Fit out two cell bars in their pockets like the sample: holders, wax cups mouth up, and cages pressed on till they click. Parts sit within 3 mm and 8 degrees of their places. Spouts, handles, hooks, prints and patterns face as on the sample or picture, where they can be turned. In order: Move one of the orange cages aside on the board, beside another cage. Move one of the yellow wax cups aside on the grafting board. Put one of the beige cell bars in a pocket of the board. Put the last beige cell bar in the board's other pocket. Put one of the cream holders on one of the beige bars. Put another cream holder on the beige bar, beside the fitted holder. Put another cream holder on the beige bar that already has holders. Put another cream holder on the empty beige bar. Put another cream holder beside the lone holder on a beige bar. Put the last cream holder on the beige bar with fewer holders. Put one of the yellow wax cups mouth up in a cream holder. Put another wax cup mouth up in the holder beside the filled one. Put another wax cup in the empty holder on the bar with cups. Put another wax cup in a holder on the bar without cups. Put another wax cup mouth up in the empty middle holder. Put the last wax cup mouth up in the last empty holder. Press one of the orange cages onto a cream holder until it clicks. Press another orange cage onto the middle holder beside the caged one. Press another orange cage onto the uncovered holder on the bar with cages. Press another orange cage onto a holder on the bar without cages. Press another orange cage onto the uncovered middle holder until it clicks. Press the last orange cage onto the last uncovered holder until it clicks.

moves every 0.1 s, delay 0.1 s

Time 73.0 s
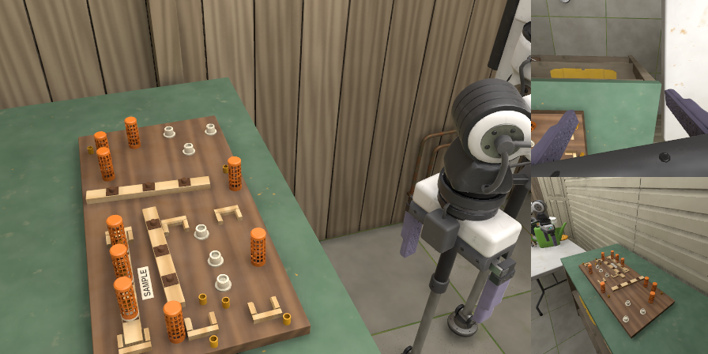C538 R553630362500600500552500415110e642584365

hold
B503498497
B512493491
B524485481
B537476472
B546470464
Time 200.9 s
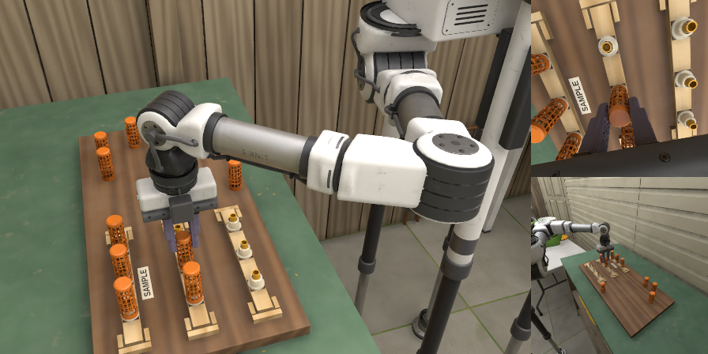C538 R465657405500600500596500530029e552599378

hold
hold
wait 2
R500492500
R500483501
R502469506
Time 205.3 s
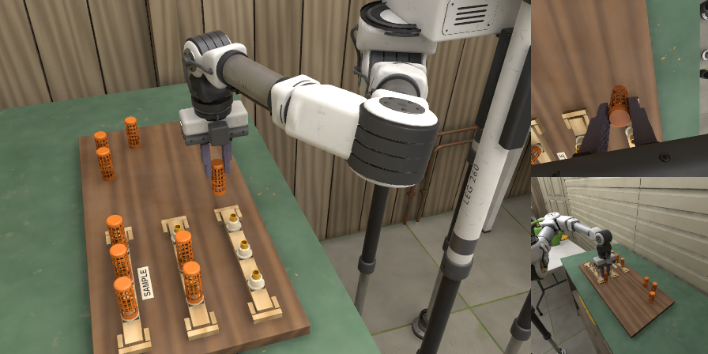C538 R473652446500600501596500530024e537589381

R474487454
R474488455
R476491458
R482498468
R489504479
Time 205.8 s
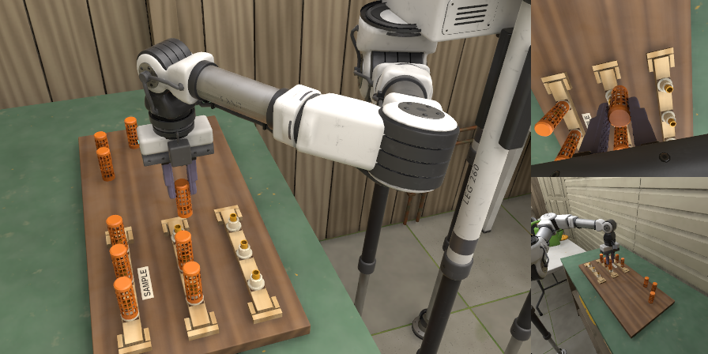C538 R462647426500600500596500530024e540590380

R495504491
R498502497
hold
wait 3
R501500500
hold
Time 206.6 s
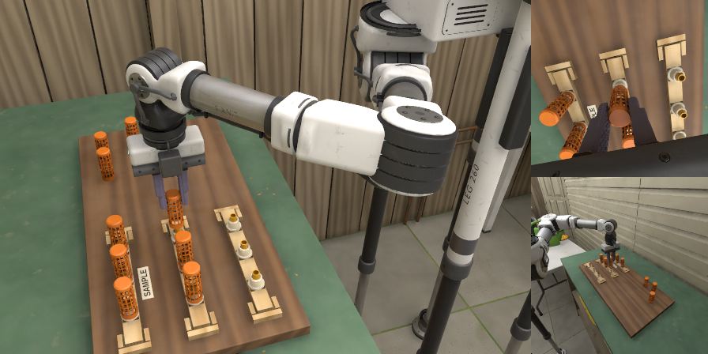C538 R460649422500600500596500530024e540591380

hold
hold
R500506501
R500512501
R500515501
R500514500
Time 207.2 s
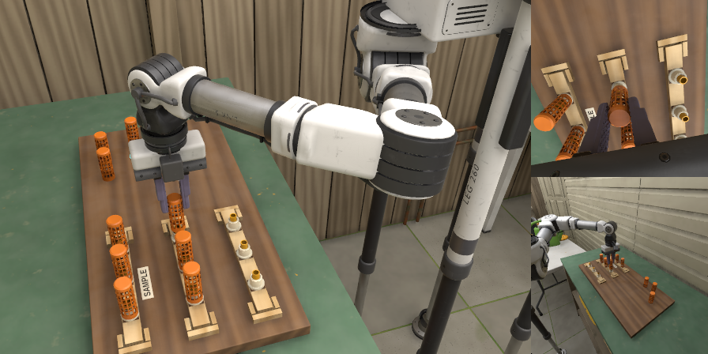C538 R460652422500600500596500530024e540592380

R500515500
R500516500
R500516500
R500517500
R500518500501500500500
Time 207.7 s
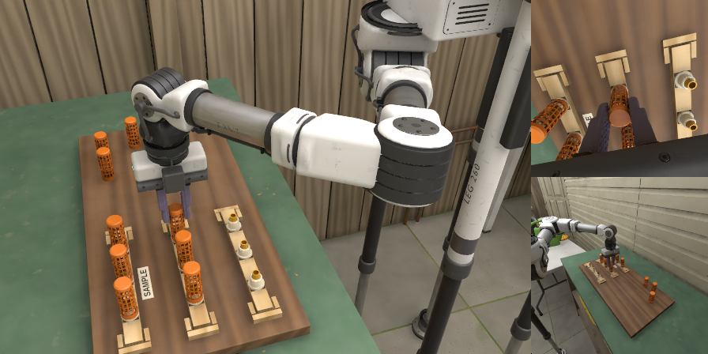C538 R460657422499600499596501530024e540595379

hold
hold
hold
R500510500
R500504500500500499517
R500501500
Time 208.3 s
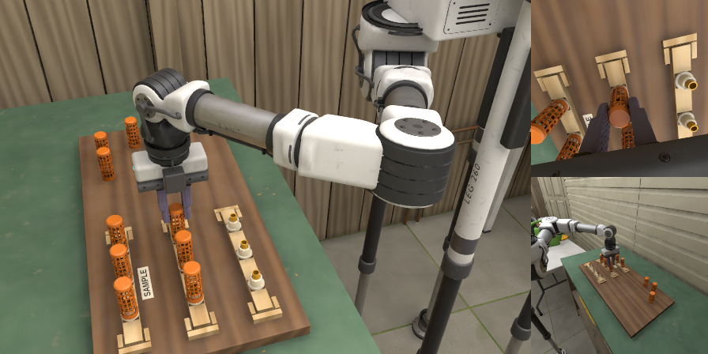C538 R460657422499600500596501529024e540595379

R501500500
hold
hold
hold
hold
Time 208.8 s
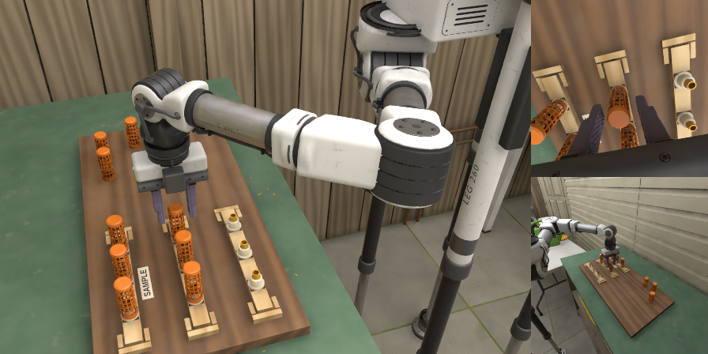C538 R460657422500600500596500529041e541595379

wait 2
R500492501
R498482502
R493470508
R485465516
R475475527
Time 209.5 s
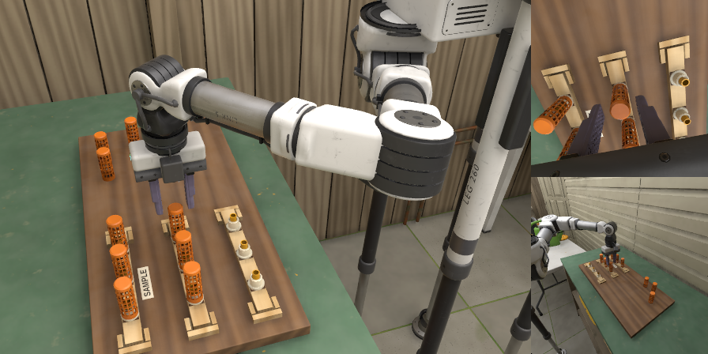C538 R459650423500600500596500530041e539591380

R467490536
R463502542
R462505542
R463507542
R463507542
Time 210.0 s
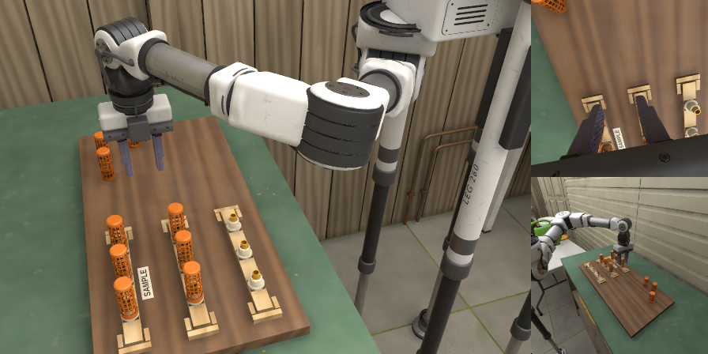C538 R444645441500600500596500530041e517587388

R463507542
R462507541
R464508540
R467509538
R475511528
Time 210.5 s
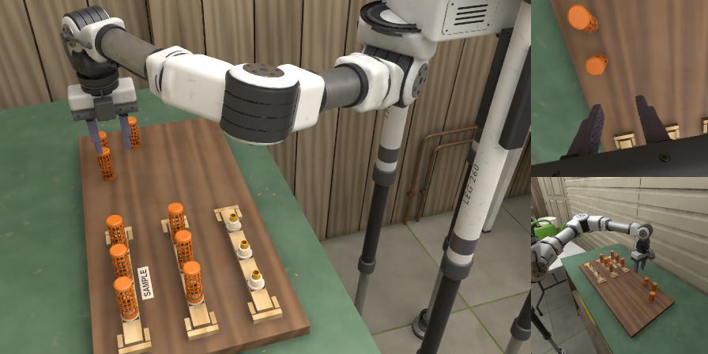C538 R425648462500600500596500530041e494588403

R484511517
R493508507
hold
hold
hold
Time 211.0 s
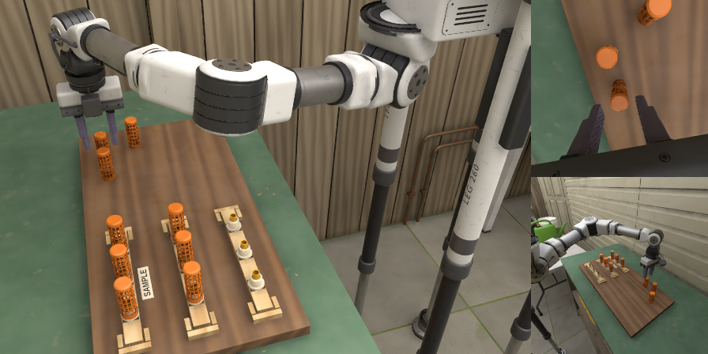C538 R418653470500600499596500529041e486591411

hold
hold
R500500499
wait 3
R500509500
R499517500
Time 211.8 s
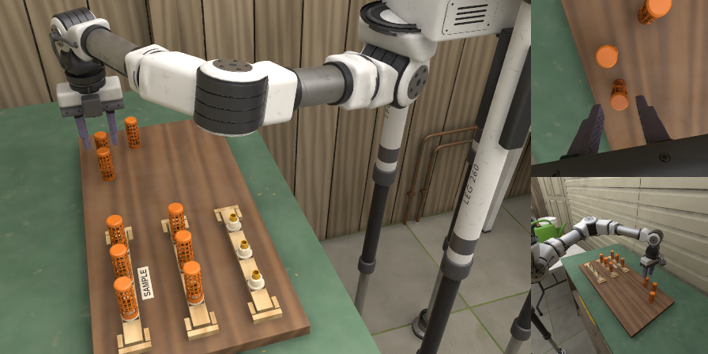C538 R418653470500600500596500529041e486591410

R499522500
R500520500500500500476
R500513500
R500506500
hold
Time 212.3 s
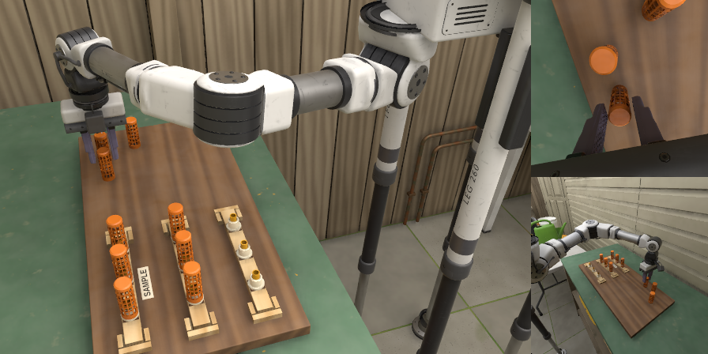C538 R418661470500600500596500529026e486595410

hold
R500501500
hold
R500501500500500500490
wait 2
R500493500
R501482500
R501465499
R503454497
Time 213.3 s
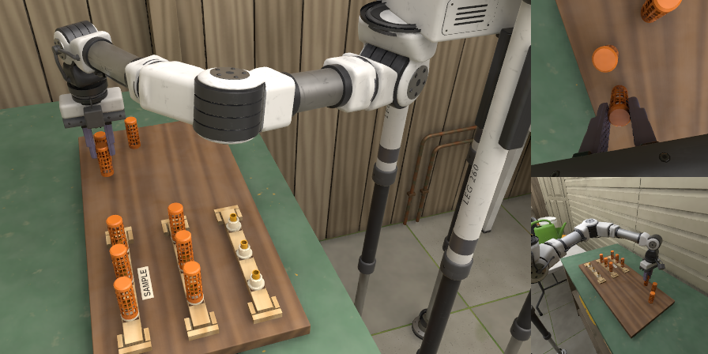C538 R418655470500600500596500529024e486592410

R510452490
R520458480e522482483
R531473470
R538487464
R541497461
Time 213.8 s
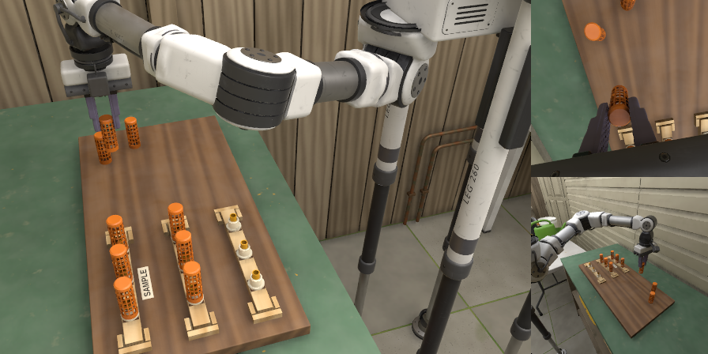C538 R427637461499600500596501530024e495584404

R541499461
R541500460
R541500460
R541500460
R541499461
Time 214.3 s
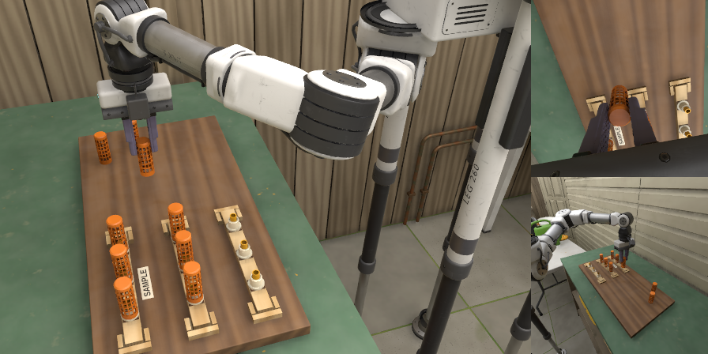C538 R450636439499600500596501529024e524584386

R541499461
R541499460
R541500460
R541500461
R541499461
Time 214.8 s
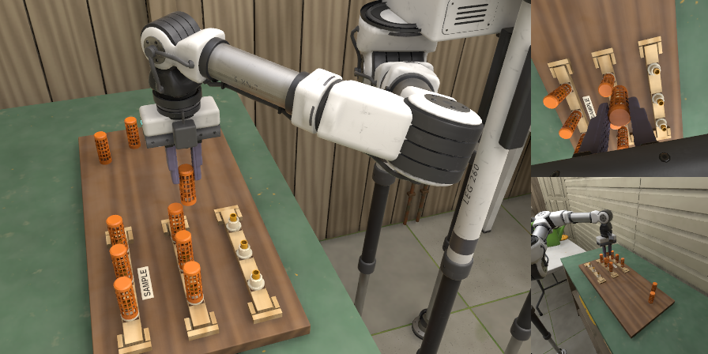C538 R468636421499600500596501530024e546587380

R541499460
R541501460
R540504462e553503509
R534517468e546497512
R526528475
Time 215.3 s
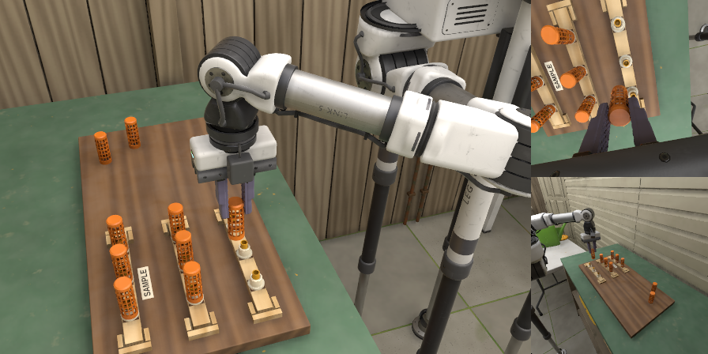C538 R489637401499600500596501530024e574592381

R515531485
R506525494
R501513499
R500505500
hold
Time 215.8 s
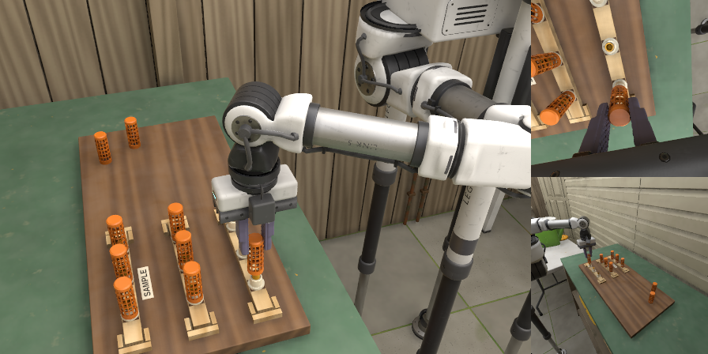C538 R494648396499600500596501529024e584596383

R500500500
hold
R500503500
R501509500
R501513500
R500513500
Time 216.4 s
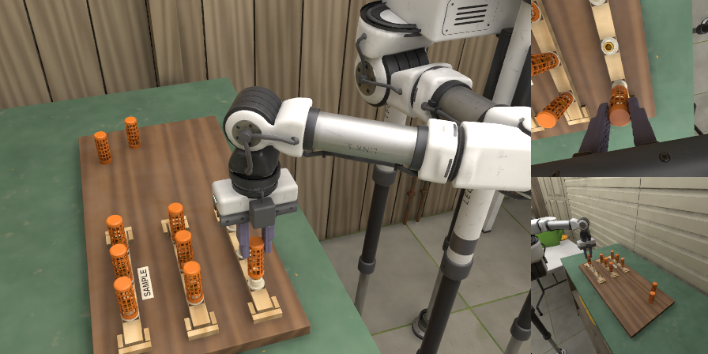C538 R494651396500600500596501529024e584597383

R500512500
R500514500
R500515500
R500515500
R500516500
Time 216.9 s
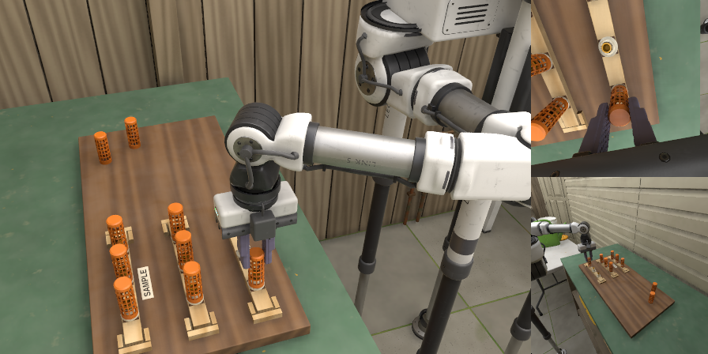C538 R494656396499600499596501529024e584600383

R500515500
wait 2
R500509500
R500503500501500499517
R500501500
hold
R500499501
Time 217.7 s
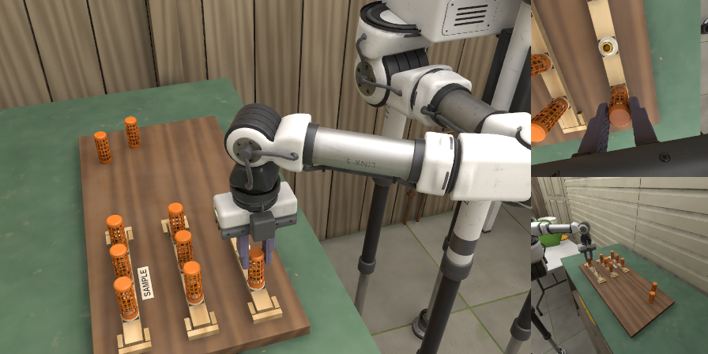C538 R494656396500600500596500529032e584600383

hold
R500499500
hold
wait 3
R500492500
R499482501
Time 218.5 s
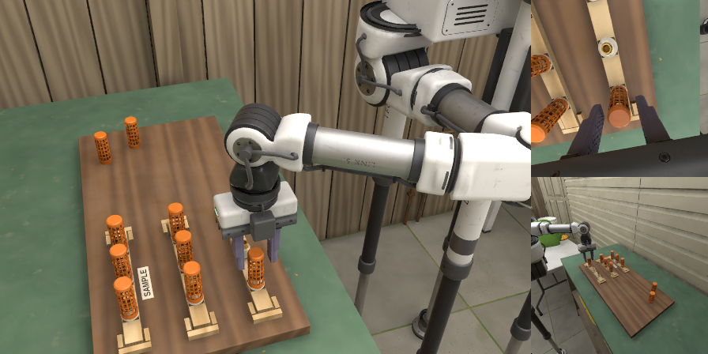C538 R494656396500600500596500529041e584599383

R494471506
R486468515
R475478527
R467493536
R462502541
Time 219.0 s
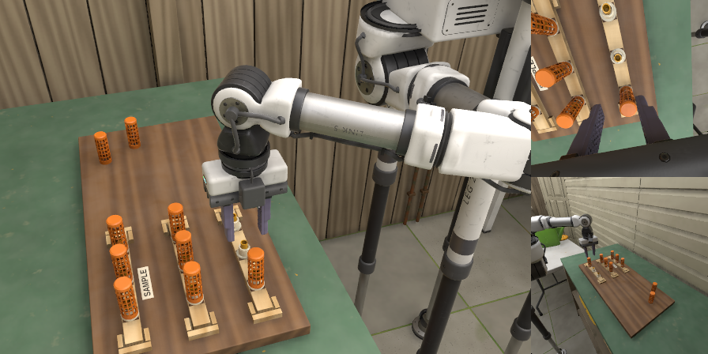C538 R489644401499600500596501530041e578592382

R461503541
R461503541
R462503541
R462503541
R462502541
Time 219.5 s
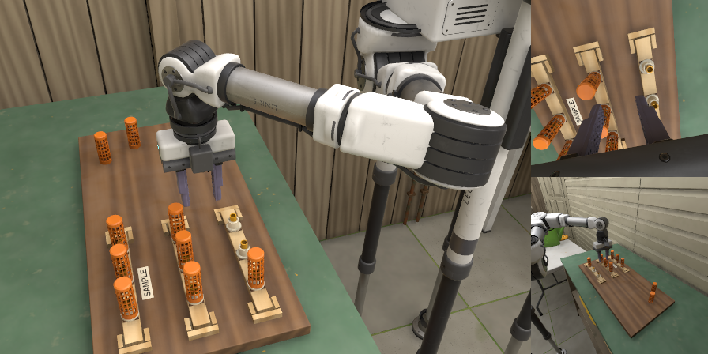C538 R470645422500600500596500529041e550588380

R462502541
R462503541
R461503541
R462503541
R462502541
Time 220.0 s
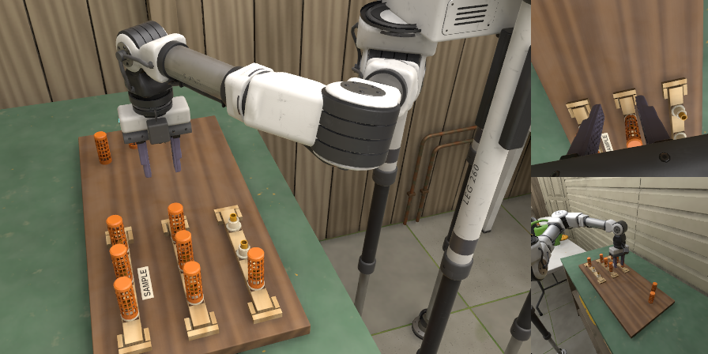C538 R451647443500600500596500529041e522586386

R462502541
R462502541
R462503541
R462503541
R462503541
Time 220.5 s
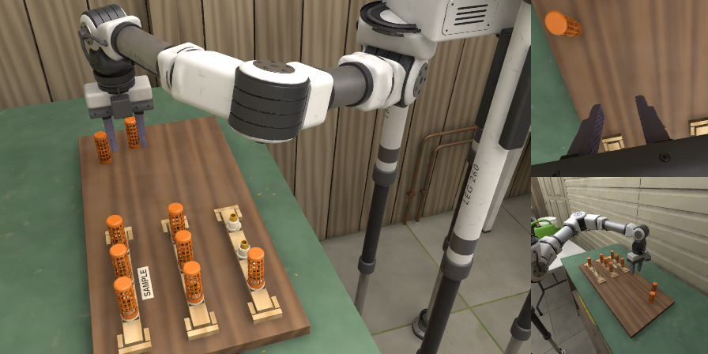C538 R432648464501600500596500529041e497586401

R463503540
R466504537
R475507527
R484510516
R493509506
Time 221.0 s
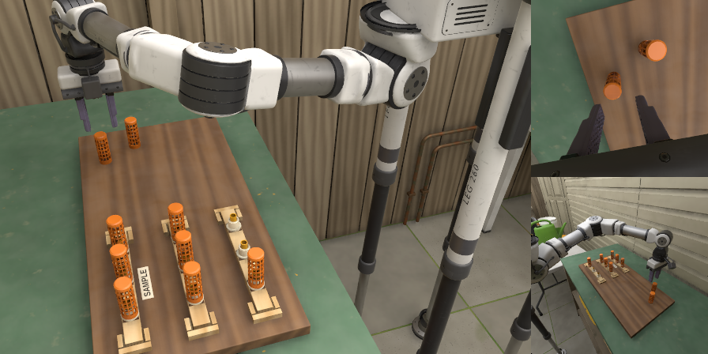C538 R415650483501600500596499529041e480589420

hold
hold
hold
R500508499
R500517499
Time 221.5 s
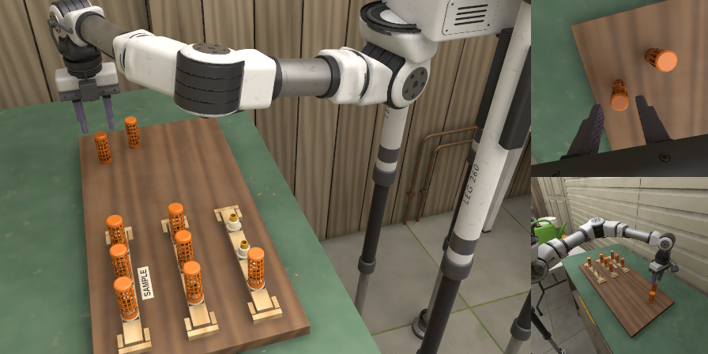C538 R413653484500600500596500529041e478590422

R500522499
R500520500500500500476
R500512500
R500506501
hold
